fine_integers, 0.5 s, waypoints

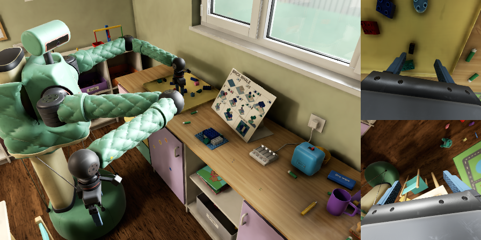R 259 -764 959, 0 0 -100, 0 -100 0, 110. L 773 200 802, 0 0 -100, 19 -98 0, 72. Camera 420 -1374 1712, 18 79 -58, 97 -24 -3
25871,-76367,95860,-31393,-2,31,11000,77264,20001,80153,31262,3052,-17,7244

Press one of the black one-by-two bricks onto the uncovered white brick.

25901,-76348,95897,-31396,52,33,11000,76976,22924,78553,31281,2830,-38,7244
